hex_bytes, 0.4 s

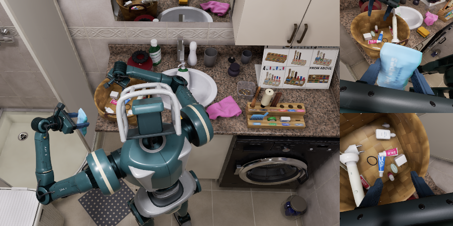R -307 1271 998, -23 94 25, -84 -32 44, 62. L -439 1196 736, 60 63 50, 64 0 -77, 61. Base. Camera 2327, -2 84 54, 100 2 0

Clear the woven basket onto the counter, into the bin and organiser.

93E907A149087525066F0800800800800800800769800800800
